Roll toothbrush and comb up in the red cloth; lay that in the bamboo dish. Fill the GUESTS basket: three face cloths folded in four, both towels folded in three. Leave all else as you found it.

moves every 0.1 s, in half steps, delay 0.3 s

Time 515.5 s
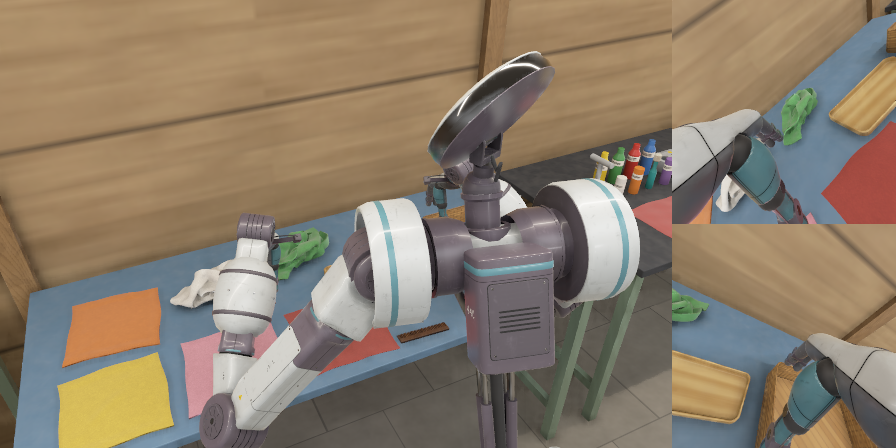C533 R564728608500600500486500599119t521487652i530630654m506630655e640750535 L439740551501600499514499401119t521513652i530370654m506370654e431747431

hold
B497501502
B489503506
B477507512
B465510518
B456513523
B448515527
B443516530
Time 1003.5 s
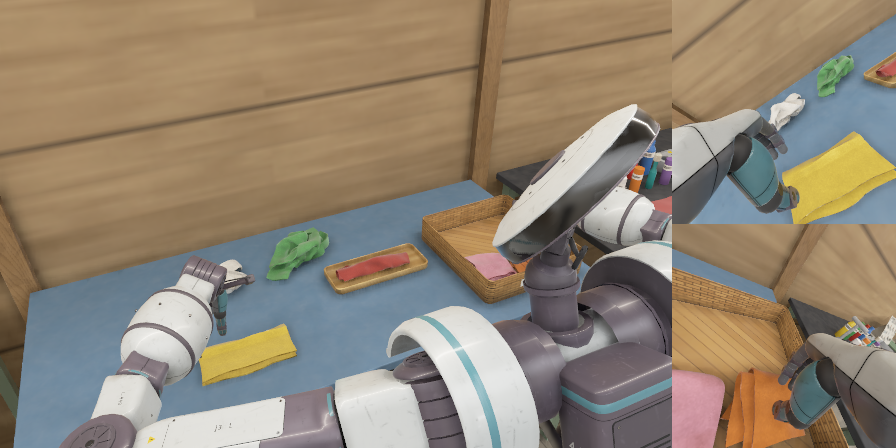C533 R642754605502600496520503598028t522533653i530582655m506582655e706690490 L410736501500600500539500408060t521482653i530402655m506402655e408677361

R511510484497468503500
R509512485497470503500
R510510487499474503500
R506508489499480503500
R505506491498486501500
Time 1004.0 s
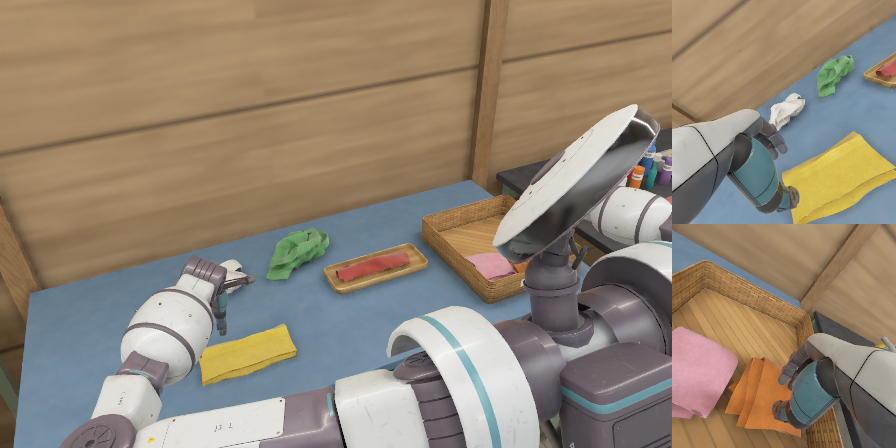C533 R644757601502600495490505599028t522533653i530582655m506582655e712686484 L410736501500600500539500408060t521482653i530402655m506402655e408677361

hold
hold
hold
R499500498501508502500t500497500i500503500m500503500
R501500497501516502500t500494500i500507500m500507500
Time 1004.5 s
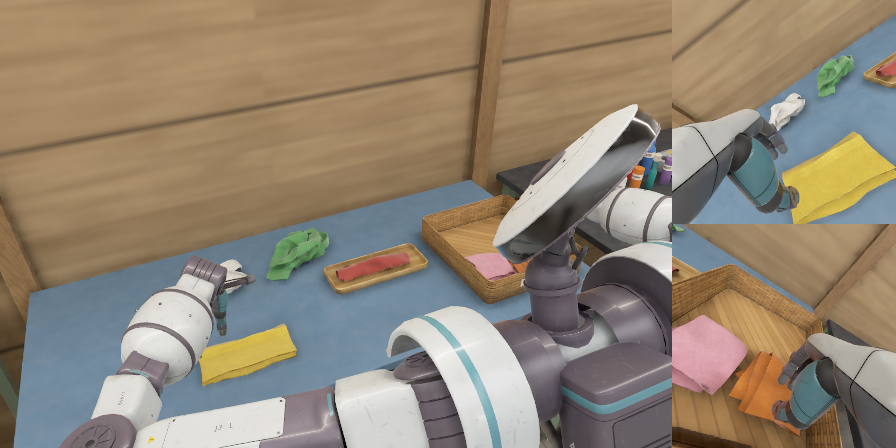C533 R646758598503600495476505597028t522533653i530582655m506582655e715684482 L410736501500600500539500408060t521482653i530402655m506402655e408677361

R501500497502522499500t500494500
R500498496502526499500
R500498496502530499500t500498500
R500498496502532499500e497502503
R500500496502532499500
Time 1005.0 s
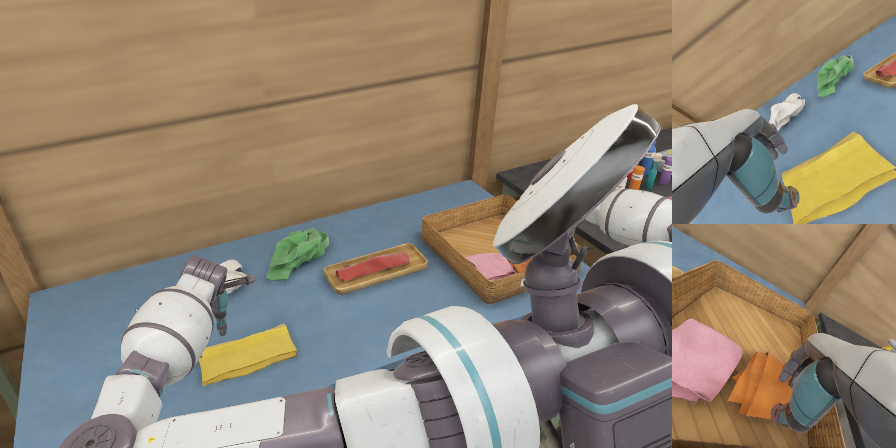C533 R646758598501600496489504599040t522528653i530588655m506589655e715684482 L410736501500600500539500408060t521482653i530402655m506402655e408677361

R500498496503532497500
R500500496501532497500
R502500495502530499500
R501500493502530499500
R501500493501532497500
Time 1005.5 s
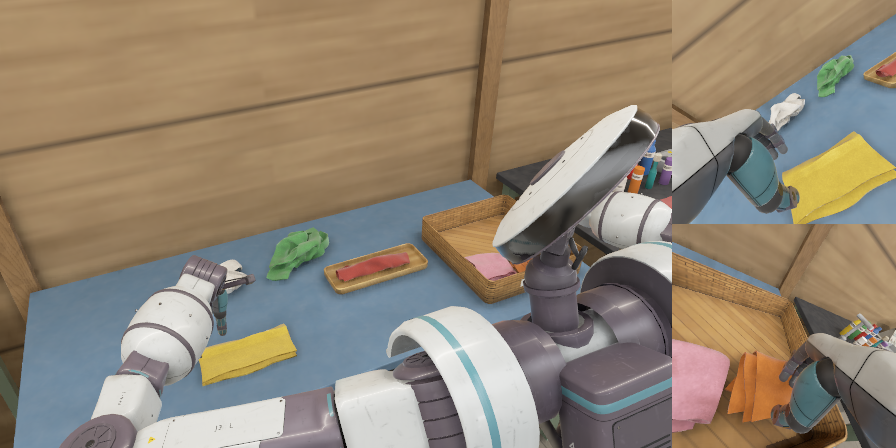C533 R646758597500600497519502598042t521527653i530589655m506589655e714685483 L410736501500600500539500408060t521482653i530402655m506402655e407678361

R502500495501532497500
R500500496499532498500
R499502494500532500500
R502502495502532499500e482512514
R503502492499532498500
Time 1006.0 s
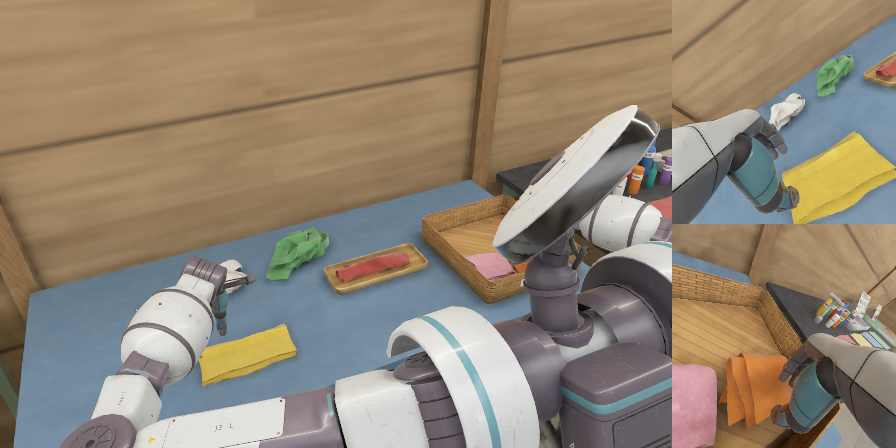C533 R646758595500600499548501588042t521527653i530589655m506589655e711689485 L410736501500600500539500408060t521482653i530402655m506402655e407678361

R501502493499532498500
R501504493499532498500
R501504493499532498500
R503504492499532498500
R503506492499532498500
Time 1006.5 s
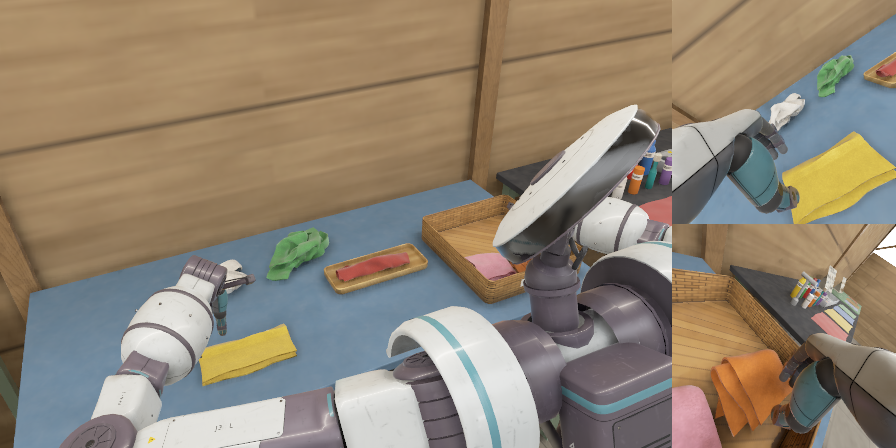C533 R647758593499600500572501569042t521527653i530589655m506589655e706694488 L410736501500600500539500408060t521482653i530402655m506402655e407678361

R503508492499530498500
R501508493500530500500
R502514495500530500500
R502520495499526498500e477514512
R500526496499520498500
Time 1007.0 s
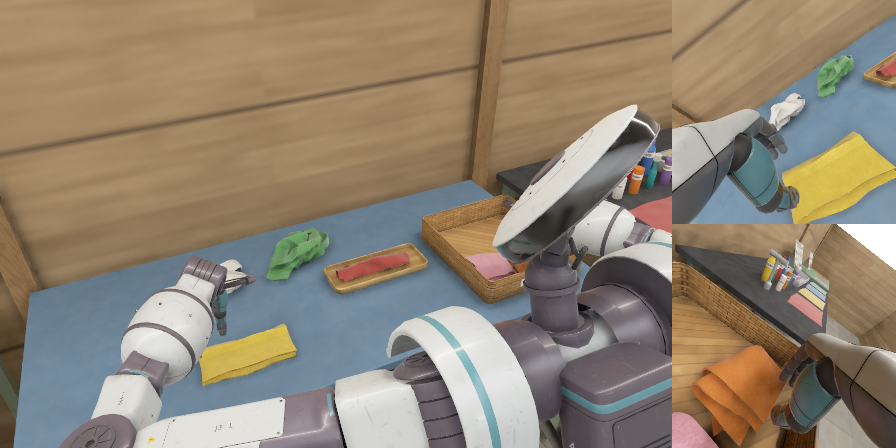C533 R648760591499600500590501544042t521527653i530589655m506589655e700699491 L410736501500600500539500408060t521482653i530402655m506402655e407678361

R501522497499514498500
R501516497
hold
R500500500500500500500
hold
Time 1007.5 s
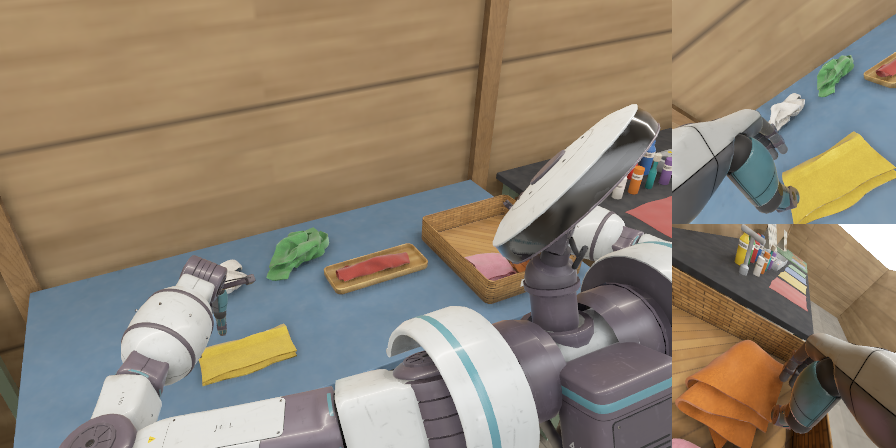C533 R648765590500600500597500526042t521527653i530589655m506589655e695704494 L410736501500600500539500408060t521482653i530402655m506402655e408677361

R500502500500502500500
R501512506501506497500
R501522513500512496500
R500518509500510496500
R499508503
hold
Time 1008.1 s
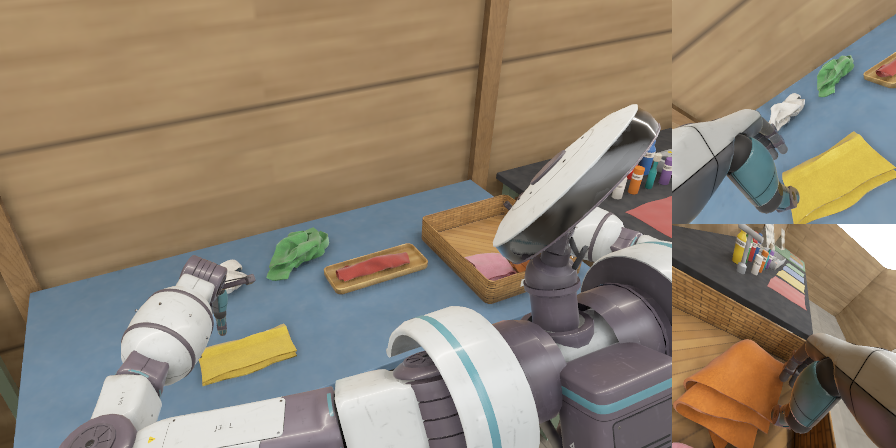C533 R648766590500600500597500524042t521527653i530589655m506589655e694705494 L410736501500600500539500408060t521482653i530402655m506402655e408677361

hold
hold
R500504500
R500506500
R500506500
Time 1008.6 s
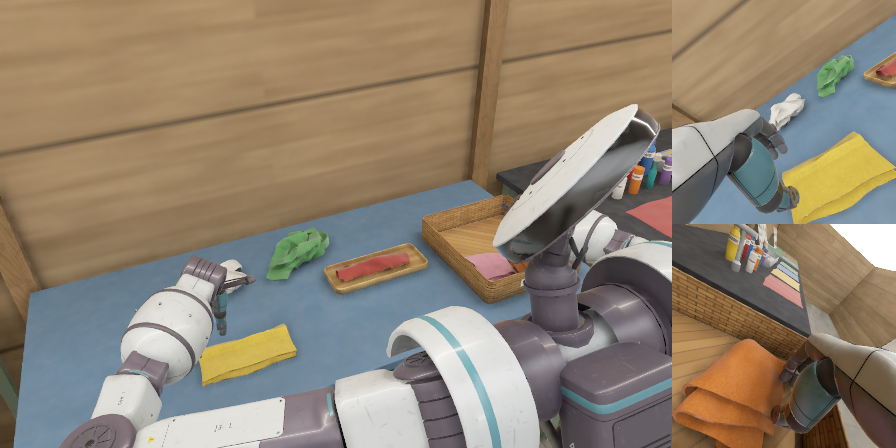C533 R648768591502600500598498520042t521527653i530589655m506589655e691706495 L410736501500600500539500408060t521482653i530402655m506402655e408677361

hold
R500504500
Ri501501499
R500506500
Rt499499500
hold
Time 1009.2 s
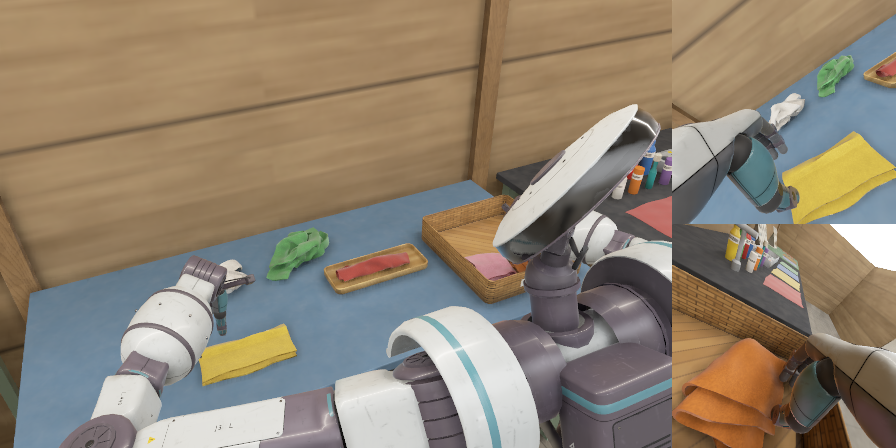C533 R648769591502600500598498520042t522527653i530589655m506589655e691707495 L410736501500600500539500408060t521482653i530402655m506402655e408677361

Ri500501501
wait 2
Rt500503500i500499500m500496499
R500506500t500505500i500496500m500494500
hold
Rt500504500m500495500
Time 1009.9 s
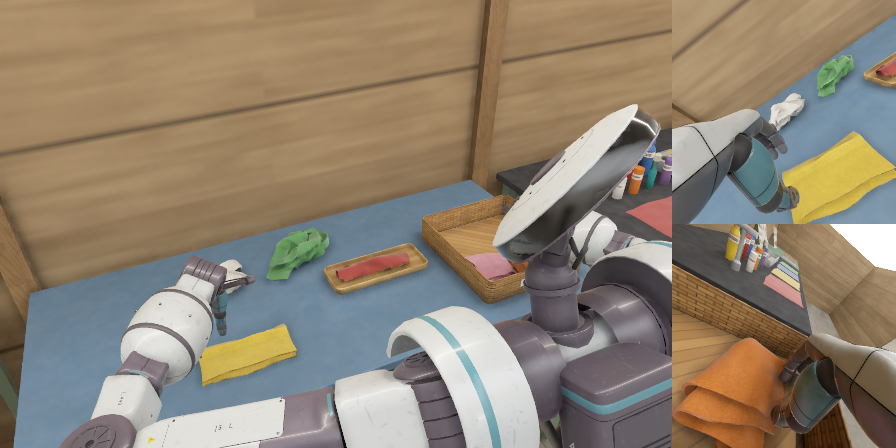C533 R648769591502600500598498519042t521527653i530589654m506589655e691707495 L410736501500600500539500408060t521482653i530402655m506402655e408677361

R500506500t500504500i500496500m500495500
Rt500504500i500496500m500495500
Rt500505500i500495500m500495500
Rt500505500i500495500m500495500
Rt500505500i500495500m500495500
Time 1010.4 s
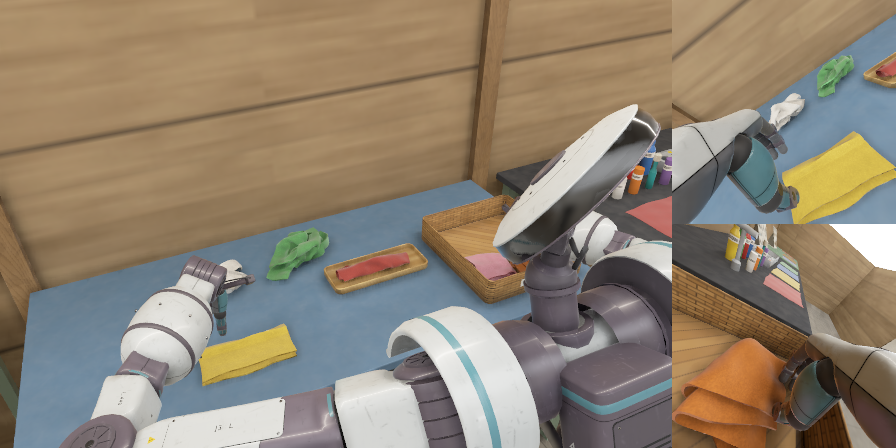C533 R649769591502600501598498519031t521532653i530586655m506581655e691707495 L410736501500600500539500408060t521482653i530402655m506402655e408677361

R500508500t500505500i500494500m500495500
Rt500506500i499494500m500495500
R498506501t500506500i499498500m500495500
Rt500506499m500495499
Rt500507499i500499499m500494500
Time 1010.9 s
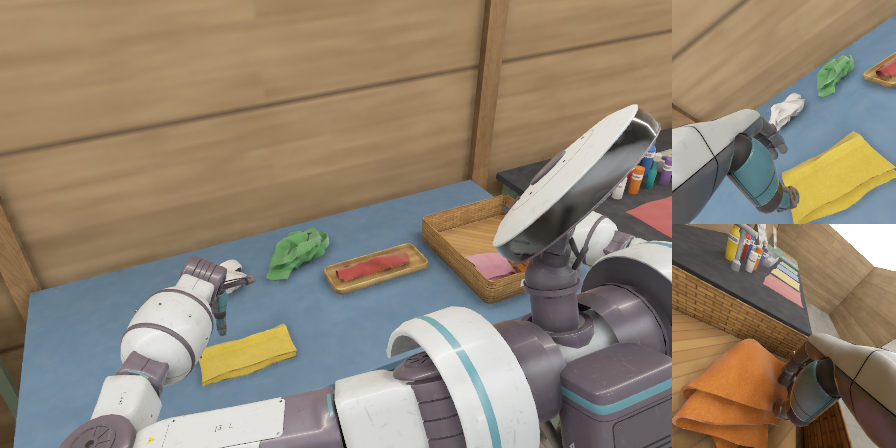C533 R649769591502600501598497519020t521537654i530582655m506573655e691707495 L410736501500600500539500408060t521482653i530402655m506402655e408677361

R500508500t501507499m500495500
Rm500495500
R500506500t501501500m500494500
Rt502513496i500490498m500495497
Rt503526491i500482495m501491495
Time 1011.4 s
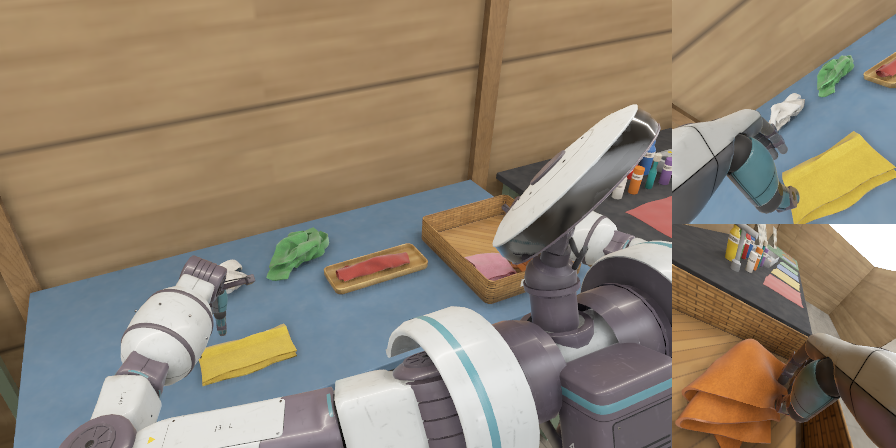C533 R649769591502600501598497519011t521542654i530581655m506566655e691707495 L410736501500600500539500408060t521482653i530402655m506402655e408677361

Rt504536485i500476492m501489493
Rt503530487
hold
hold
R499498503t503526488m501494497
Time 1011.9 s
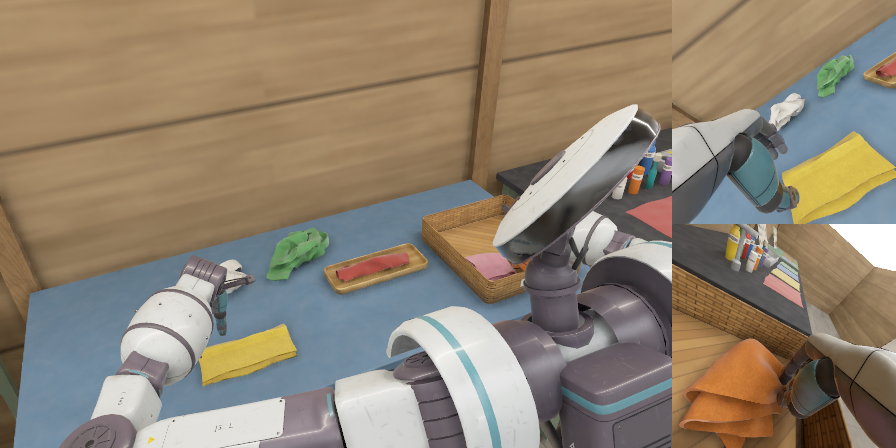C533 R649769591502600501598498519000t522553651i531576654m506558652e691707495 L410736501500600500539500408060t521482653i530402655m506402655e408677361

R497492503499498503500i498480492
R498486505
R498480505499498503500
R496476506500498504500
R494474507
R493476510501500502500
